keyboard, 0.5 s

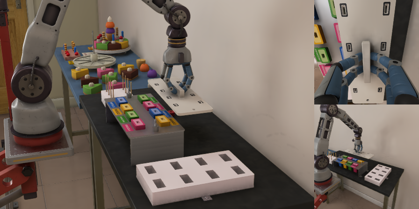R 63 514 1545, 1 100 0, 96 -1 27, 11, tips 18 -13 146, 18 14 146, -18 14 146, -18 -13 146. Camera 698, 0 35 94, 100 1 0

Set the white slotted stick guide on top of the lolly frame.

> a105 f9 s1 q1 x11
